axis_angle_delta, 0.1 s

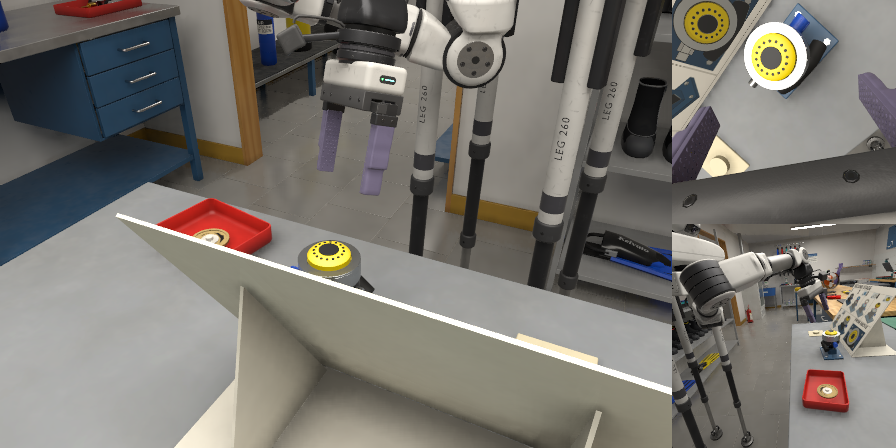R 693 106 187, 34 6 -94, -38 -90 -20, 110. Camera 1105 471 462, -62 -58 -53, -67 74 -3

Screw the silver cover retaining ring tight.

position: -3.0 -0.7 2.1; rotation: 0.02 -0.84 0.54 9.2
